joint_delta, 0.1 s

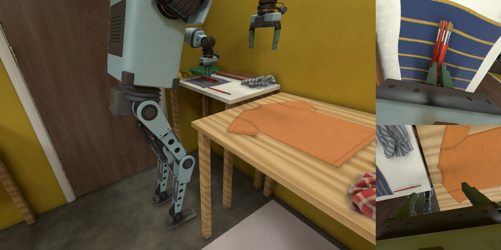R joints -16 131 21 125 111 -58 48, 376 -320 1038, 0 0 -100, 0 -100 0, 110. L joints 89 31 -101 102 72 -75 -16, 421 123 833, -1 0 -100, -100 1 1, 9. Torso joints 482. Base. Camera -375 -917 1127, 46 77 -44, 84 -53 -6

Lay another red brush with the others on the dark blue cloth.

L500499500500500499501498 B500500500
